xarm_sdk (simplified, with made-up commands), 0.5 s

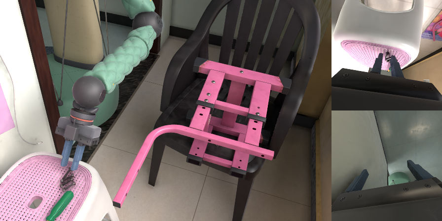R 884 70 895, 0 0 -100, 0 -100 0, 110. L 747 511 540, 61 -5 -79, 7 100 -1, 23. Camera 1232 916 1277, -72 -21 -66, -32 95 5
right.set_servo_cartesian([884.5, 69.6, 895.1, -179.9, 0.1, 0.0])
right.set_gripper_position(850)
left.set_servo_cartesian([747.0, 510.7, 540.3, -179.5, 37.7, 176.4])
left.set_gripper_position(174)

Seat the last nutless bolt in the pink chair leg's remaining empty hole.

right.set_servo_cartesian([884.5, 69.4, 895.2, -179.9, 0.1, 0.0])
left.set_servo_cartesian([748.5, 510.9, 531.6, -179.6, 37.8, 176.3])
